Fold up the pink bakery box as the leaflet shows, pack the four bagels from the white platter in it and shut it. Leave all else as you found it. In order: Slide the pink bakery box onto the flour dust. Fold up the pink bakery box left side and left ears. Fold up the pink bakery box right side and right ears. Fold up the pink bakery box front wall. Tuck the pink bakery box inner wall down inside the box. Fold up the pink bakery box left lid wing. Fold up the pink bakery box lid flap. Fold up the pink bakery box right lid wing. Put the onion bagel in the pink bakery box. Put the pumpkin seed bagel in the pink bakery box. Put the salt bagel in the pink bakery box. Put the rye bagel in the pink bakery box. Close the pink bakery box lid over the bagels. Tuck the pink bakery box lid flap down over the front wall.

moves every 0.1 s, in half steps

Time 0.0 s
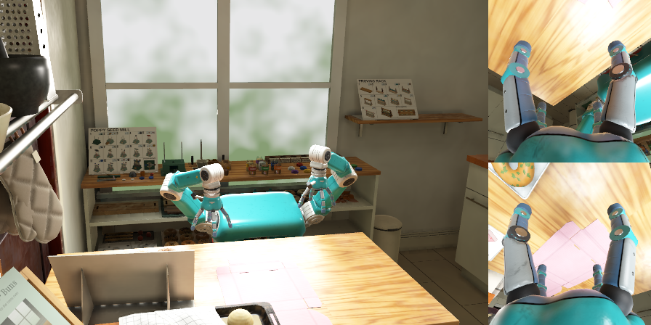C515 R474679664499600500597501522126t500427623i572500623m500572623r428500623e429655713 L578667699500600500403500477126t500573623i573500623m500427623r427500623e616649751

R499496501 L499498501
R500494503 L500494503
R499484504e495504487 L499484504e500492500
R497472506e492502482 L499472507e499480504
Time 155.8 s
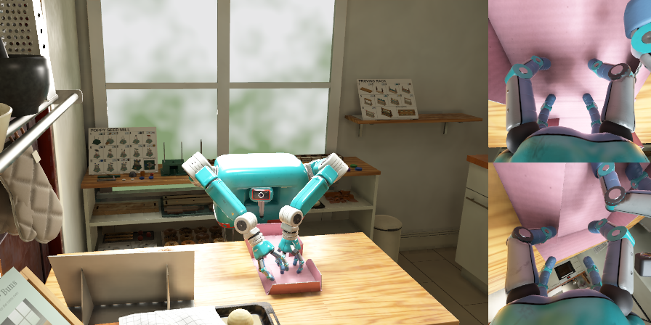C515 R536710631555577468567437461064t500466621i543500623m500543623r457500623e459625681 L549719661500600500439500421074t500543623i544500623m500456623r459500623e594628704

R507526501502500504500t500495502 Li496500500
R503520503t500494502 Lr492500501
R499512501501500501500t500492502
Rt500491501 Lr491500501
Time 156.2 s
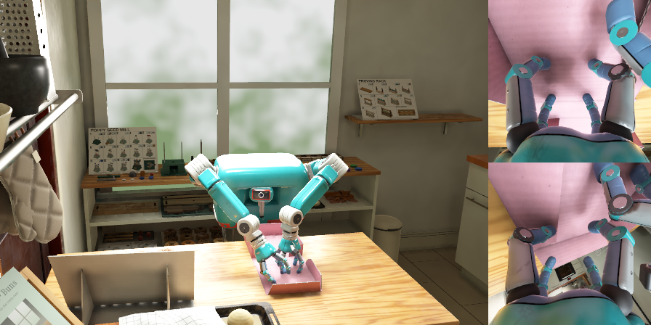C515 R537712631553578468568438461065t500465623i543500623m500543623r457500623e461626681 L549719661500600500439500421074t500543623i544500623m500456623r459500623e594628704

Rt500490501
Rt500489501 Li495500500
Rt500489501 Lr490500501
Rt500489501 Lm500502501
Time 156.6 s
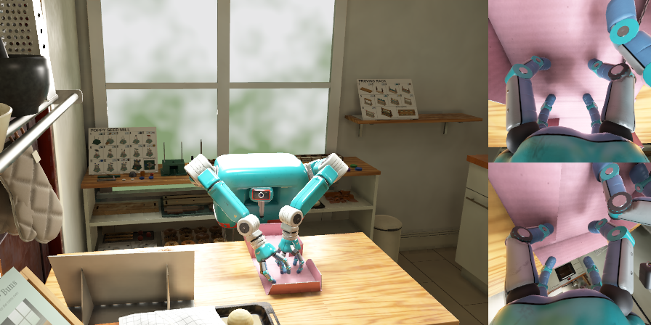C515 R537712631554578468568438461069t500461623i543500623m500543623r457500623e461626681 L549719661500600500439500421074t500543623i544500623m500456623r459500623e594628704

Rt500490500 Lm500502500r489500501
Rt500490500
L500498500500500500500i495500499
Lr488500500
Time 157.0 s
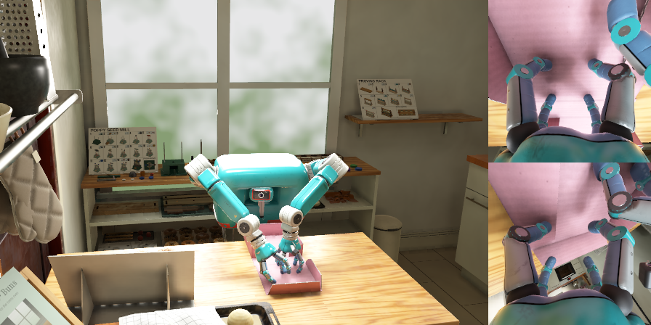C515 R537712631554578468568438461072t500457623i543500623m500543623r457500623e461626681 L549719661500600501439501420073t500543623i541500623m500457623r452500624e594628704

Li499500500m500501500
Li503500501m500499500r501500500
Rt500491500 Lr504500500
Rt500491501 Li503500500r506500500
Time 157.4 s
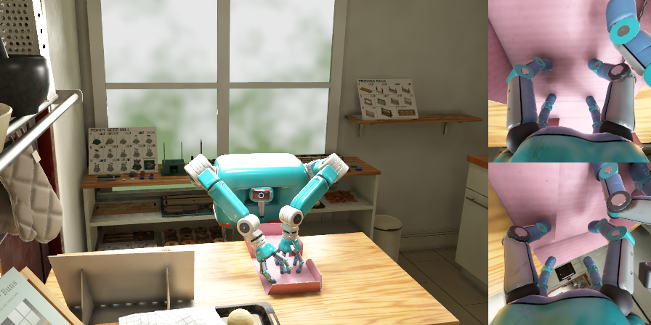C515 R537712631554578468568438461073t500457623i543500623m500543623r457500623e461626681 L549719661500600500439500421073t500543623i542500623m500457623r451500623e594628704

Lr507500500
Lr506500500
Lr506500500
hold
R496508504t500486499i506500500m500506500r494500500 Lt500505500i505500500m500494500r499500500
R497486506500500497500t500476498i514500500m500514500r486500500 Lt500511500i511500500m500489500r490500500
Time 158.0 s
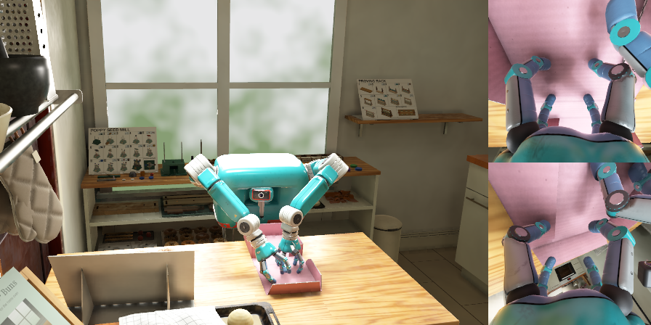C515 R537712631553578468568438461075t500455623i544500623m500544623r456500623e461626681 L549719661500600500439500421074t500544623i544500623m500456623r456500623e594628704

R495460506497498492500t500465495i522500500m500522500r478500500 Lr488500500
R486444506495494490500t500467493i520500500m500520500r480500500 Lm500492500r487500500
R478442504495492490500t500478493 L499488501r490500499
R472442501495492490500t500499500 L500454506m500499500
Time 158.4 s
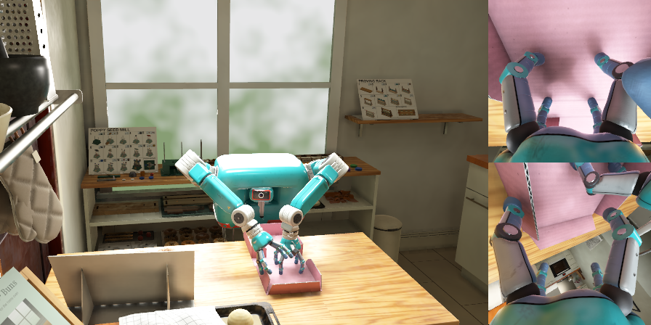C515 R535700631560573468565432465126t500418618i566500623m500566624r434500623e452622682 L549718661500600500439500421095t500554623i554500623m500446623r444500623e594628704

R464448510498494496500t500512505 L498420514500506500500r500500499
R444464541509500514500t500515506e456458528 L495412536502522504500r503500500
R427482569520506534500e479432541 L489428557506542508500
R419492580526510543500e488432543 L485460576509558511500
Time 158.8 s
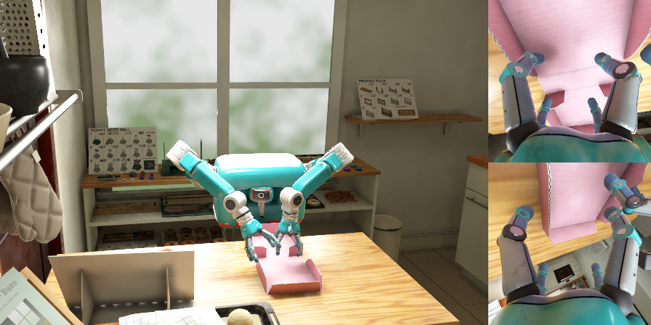C515 R524693639552581473571441462124t500430623i568500623m500568623r433500623e442614688 L547702668497600502427499432095t500554623i554500623m500446623r444500623e600618709

R415496582528512544500 L484488586512568514500
R412498582528512544500 L483502590512572514500
R412496579528512544500e479474526 L482504591512572514500
R406496571525512541500e463494517 L480502593512572514500
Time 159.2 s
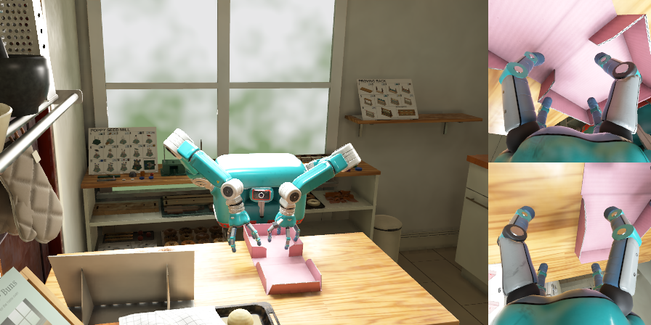C515 R502692659519598489581478445122t500432623i568500623m500568623r433500623e438604696 L543701690491598515401494484095t500554623i554500623m500446623r445500623e608619710

R398500559522510539500e455502513 L479502592512572514500
R390506538517508529500e435518512 L480502590512572514500
R385510517511506518500e413536513 L480502590513572515500
R380514499e405544521 L480504590513572515500
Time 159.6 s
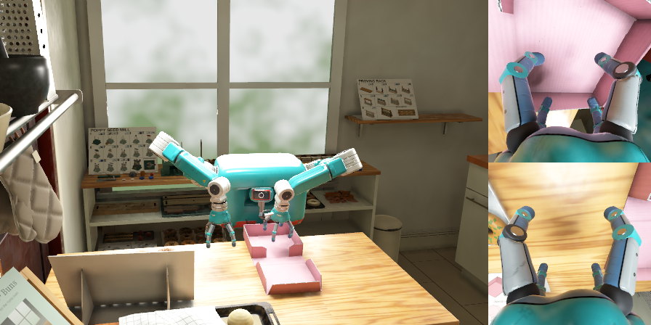C515 R481694665502600499580498440122t500432623i568500623m500568623r433500623e424608699 L540702707492596527406484530095t500554623i554500623m500446623r445500623e609623709

R378514486502500504500e402550530 L483502582510566512500
R380514483502500504500e411550535 L490500550506538508500
R380514483e424542542 L497498519503512503500
R383514483e430544544 L500498503
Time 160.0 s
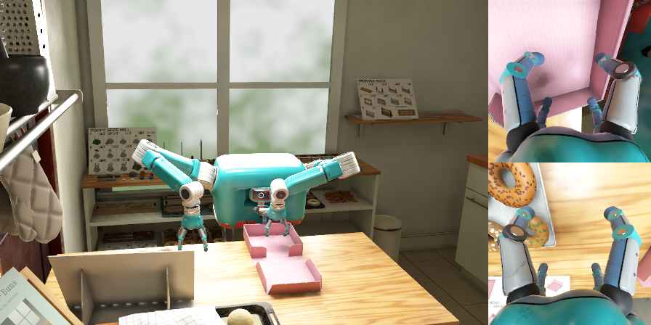C515 R452698662500600500580500440122t500432623i568500623m500568623r433500623e404618707 L538703719496594534421476557095t500554623i554500623m500446623r445500623e608626707

R383514483
R380514480
R393512484
R437506492
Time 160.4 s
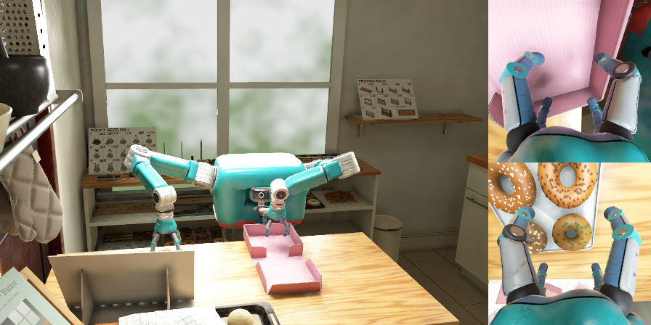C515 R429701658500600500580500440122t500432623i568500623m500568623r433500623e392626717 L538703719496594534421476556095t500554623i554500623m500446623r445500623e608626707

hold
R500498500
hold
B498500500
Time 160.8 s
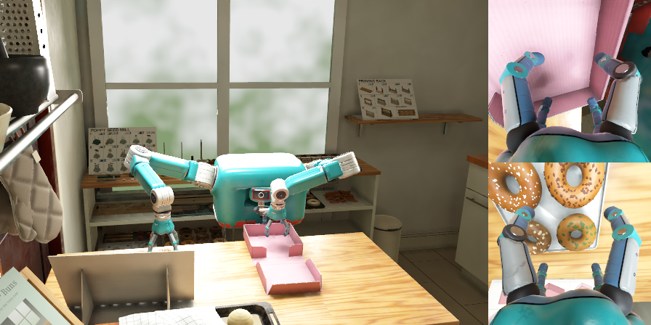C515 R428701658500600500580500440122t500432623i568500623m500568623r433500623e392627718 L538703719496594534421476556095t500554623i554500623m500446623r445500623e608626707

B489500500
B475500500
B463500500
B458500501
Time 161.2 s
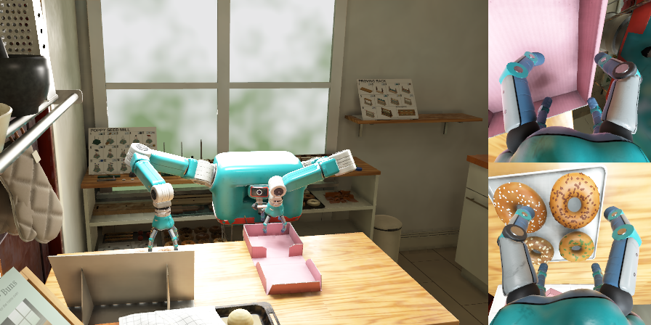C515 R426701670500600500580500440122t500432623i568500623m500568623r433500623e390627728 L535702731496594534421476556095t500554623i554500623m500446623r445500623e606626717

B464500501
B476500501
hold
hold
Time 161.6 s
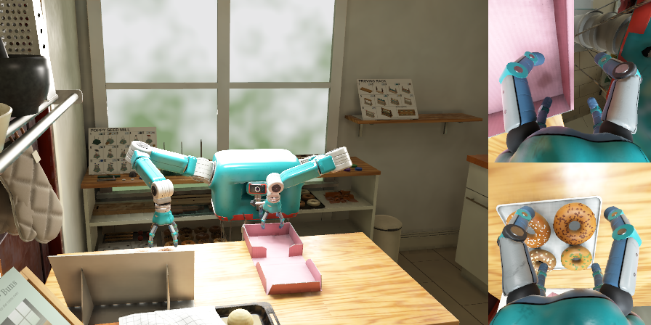C515 R425701678500600500580500440122t500432623i568500623m500568623r433500623e388626737 L534703739496594534421476556095t500554623i554500623m500446623r445500623e604626727

hold
hold
hold
hold
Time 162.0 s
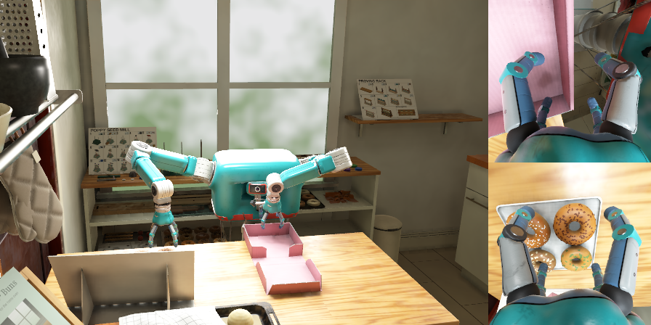C515 R425701678500600500580500440122t500432623i568500623m500568623r433500623e388626738 L534703739496594534421476556095t500554623i554500623m500446623r445500623e604626727

R509528508500496500500t500503500i497500500m500497500r503500500 L489520498500496500500 B500500500
R518558516500492500500t500512500i488500500m500489500r511500500 L480542495500492500500
R512564514m500489500r512500500 L485550492
R504550504t500510500i489500500m500490500r511500500 L498542485500496500500
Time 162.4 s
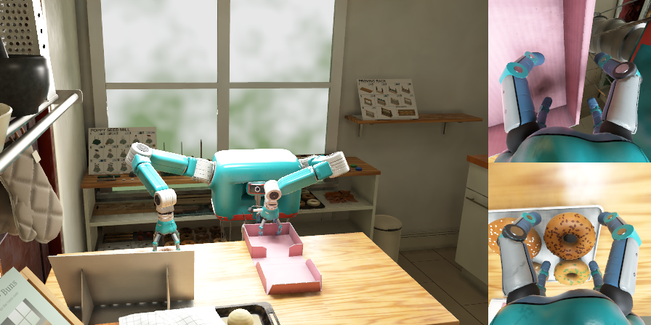C515 R427712680500600500582500443102t500442623i557500623m500558624r443500623e389628735 L531711738494594534419476553095t500554623i554500623m500446623r445500623e601630725

R501536501t500506500i489500500m500490500r511500500 L506524467
R500526503t500504500i488500500m500489500r511500500 L510508450
R499514501t500505500i488500500m500489500r511500500 L514498434
Rt500506500i500500499m500490500r498500500 L515498430e503514497
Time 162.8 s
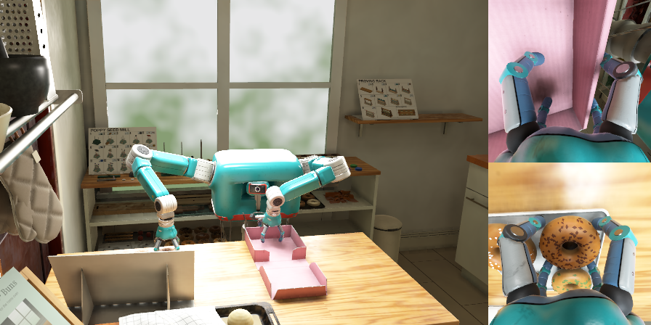C515 R427717680500600500582500443089t500448623i549500623m500550624r451500623e390630733 L533713728494594534418476553096t500555623i554500623m500446623r445500623e602635724

Rt500508500i501500500m500502500 L511498440e497508497
Rt500508500 L508494459
Rt500499500i493500500m500495500r506500500 L502480486
R501498501t500501500i486500499m500484498r514500499 L499462507
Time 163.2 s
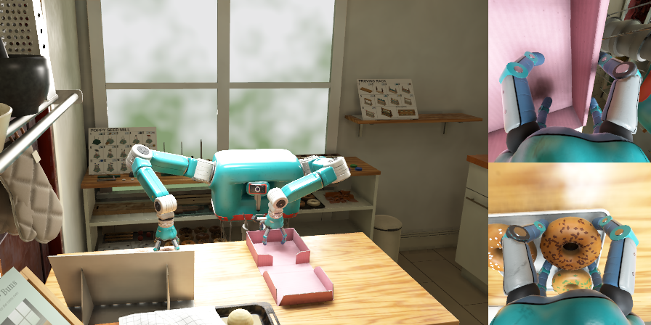C515 R427717680500600500582500443085t500452623i549500623m500551623r450500623e390630733 L535711719494594534418476553095t500554623i554500623m500446623r445500623e602636724

Rt500506500i479500498m500475497r521500498 L496442513
Rt500509499i481500498m500478497 L498436509500500500500
Rr518500498 L499458504
Ri481501498m500481498
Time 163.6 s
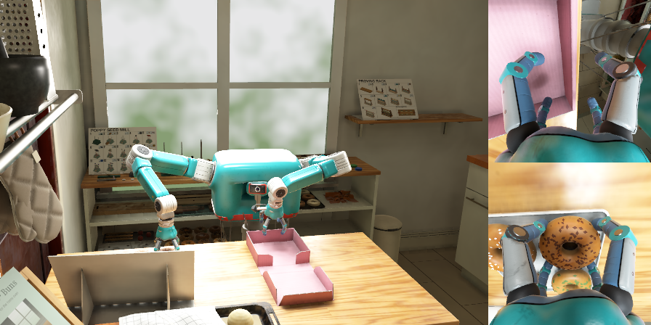C515 R427717680500600500582500443082t500452623i548500623m500548623r452500623e390630733 L534701720494594534418476553095t500554623i554500623m500446623r445500623e603630726

Ri481501498
Ri481501498r517501498
R499494501i481501498r517501498 L503494497500498500500t500496500i496500500m500503500r505500500
R499482501 L517480478500486500500t500489500i488500500m500511500r513500500
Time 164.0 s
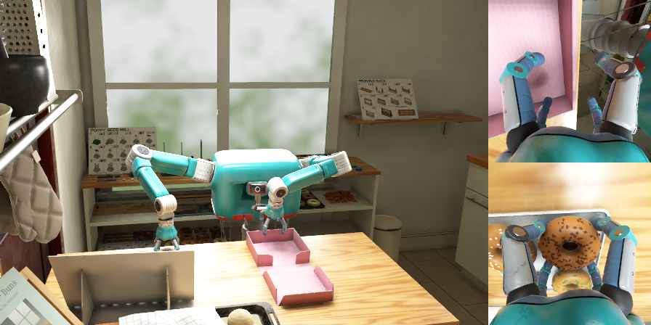C515 R427717680500600500582500443082t500453623i548500623m500549623r452500623e390630733 L535701719494594534417476551092t500553623i553500623m500447623r447500623e603630726

R501462501i481501498r517501498 L536468457500470500500t500489500i488500500m500511500
R503426503i481501498r517501498e494480522 L556470454500458500500t500491500i488500500m500511500r512500500
R510398504i481502498m501480498r517501498 L569478460500450500500t500495500i488500500m500512500r512500500
R546410506i481502498m501480498r517502498 L573482464500444500500t500497500i488500500m500512500r512500500e568484535
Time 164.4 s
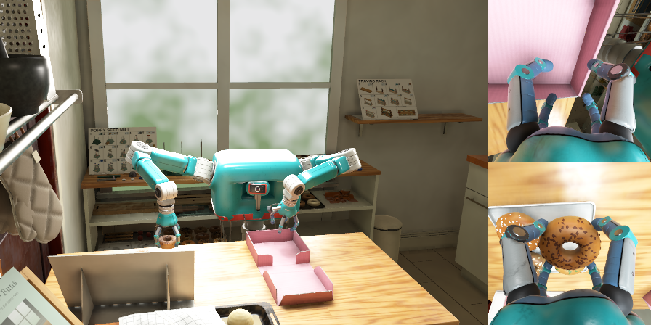C515 R429701680500600500582500443082t500453623i548500623m500549623r452500623e388627737 L547695709483594530405476521068t500542623i538500623m500461624r462500623e614627730

R582442507500498500500i481502498m501480498r517502498 L576486464500442500500t500492500i488500500m500512500r512500500e563482538
R608470506i481502498m501480498r517502498 L575484463500444500500t500488500i495500500m500506500r505500500e560488538
R618488510i481502498m501480498r517502498 L573484464499444499500t500488500i495500500m500506500r505500500e556494537
R621496510500498500500i481502498m501480498r517502498 L573484464499444499500t500497499i495500499m500506499r505500499e550494537
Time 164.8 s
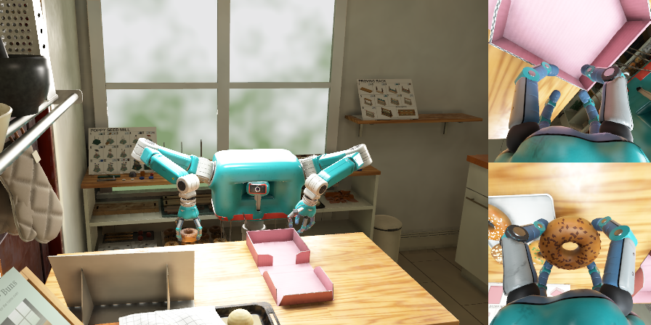C515 R449696682500600500582500443082t500453623i548500623m500549623r452500623e398621728 L561693701473594521404476485049t500531624i530500623m500469624r469500623e627625738

R621496510i481502498m501480498r517502498 L573484464500444500500t500495498i488500497m500513497r512500497e544492538
R621496510i481503498m501480498r517502498 L573484464500444500500t500497499i498500499m500503499r502500499e537490536
R619496511500498497500i481503498m501480498r517503498e590480449 L572482466500444500500t500492499i494500498m500506498r505500499
R618494510i481503498m501480498r517503498e591482456 L572482466499446499500t500501501i503500501m500497501r497500501
